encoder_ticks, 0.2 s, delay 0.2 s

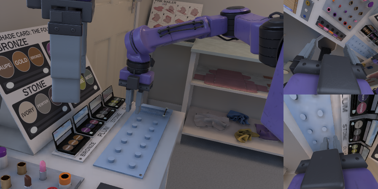R joints 75 100 93 121 -66 -93 -17, 368 -442 48, 1 0 -100, 92 -38 1, 20. L joints 146 -5 38 72 11 -93 67, 514 0 294, 0 0 -100, 0 -100 0, 94. Torso joints 623. Base. Camera 480 336 409, -16 -92 -37, -99 13 10
2898,3181,3108,3427,1293,984,1852,20,3711,1992,2484,2871,2170,986,2809,94,623,0,0,2048

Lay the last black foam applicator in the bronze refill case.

2877,3437,3057,3519,1272,1076,1638,20,3711,1992,2485,2869,2171,984,2810,94,622,0,0,2048
